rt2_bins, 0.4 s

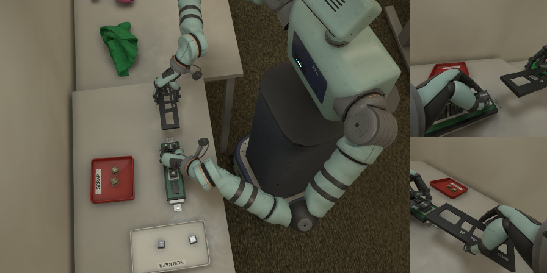R 492 -146 81, 9 37 -92, 97 -25 0, 33, tips 12 9 104, 13 71 105, 5 38 53. L 540 -1 55, -18 -72 -67, -97 25 -1, 7, tips 13 -25 104, 13 -50 105, 6 -37 53. Camera 627 492 1239, -15 -38 -91, -92 39 0

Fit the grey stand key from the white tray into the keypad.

0 128 128 128 128 128 128 198 128 128 128 128 128 128 128 128 128 129 128 126 128 128 131 255 128 128 128 128 128 128 128 128 128
